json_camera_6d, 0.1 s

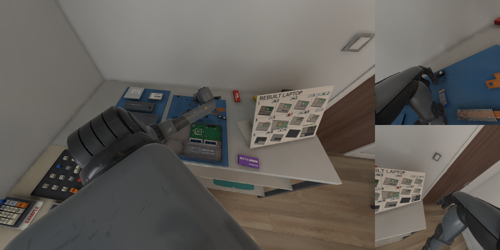R 555 45 252, 0 58 82, 74 -55 39, 96, tips 17 -13 122, 29 106 123, 6 107 125, -18 107 121. L 85 -138 877, -1 56 83, 20 81 -55, 29, tips 17 -15 108, 27 -78 109, 6 -44 75, -13 -40 66. Base. Head 48 55. Camera 662, 0 -58 -82
{"right": {"position": [0.555, 0.045, 0.252], "rotation": [-0.676, -0.602, 0.426, 0.737, -0.551, 0.391], "gripper": 0.096, "thumb": [0.017, -0.013, 0.122], "index": [0.029, 0.106, 0.123], "middle": [0.006, 0.107, 0.125], "ring": [-0.018, 0.107, 0.121]}, "left": {"position": [0.085, -0.138, 0.877], "rotation": [0.980, -0.162, 0.118, 0.200, 0.814, -0.545], "gripper": 0.029, "thumb": [0.017, -0.015, 0.108], "index": [0.027, -0.078, 0.109], "middle": [0.006, -0.044, 0.075], "ring": [-0.013, -0.040, 0.066]}, "base": [0.000, 0.000, 0.000], "head": [0.829, 0.954]}

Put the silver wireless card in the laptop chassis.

{"right": {"position": [0.555, 0.046, 0.252], "rotation": [-0.676, -0.602, 0.426, 0.737, -0.552, 0.391], "gripper": 0.096, "thumb": [0.017, -0.013, 0.122], "index": [0.029, 0.106, 0.124], "middle": [0.006, 0.107, 0.125], "ring": [-0.018, 0.107, 0.121]}, "left": {"position": [0.085, -0.135, 0.880], "rotation": [0.980, -0.162, 0.119, 0.201, 0.814, -0.545], "gripper": 0.029, "thumb": [0.017, -0.015, 0.108], "index": [0.027, -0.078, 0.109], "middle": [0.006, -0.044, 0.075], "ring": [-0.013, -0.040, 0.066]}, "base": [0.000, 0.000, -0.001], "head": [0.828, 0.954]}
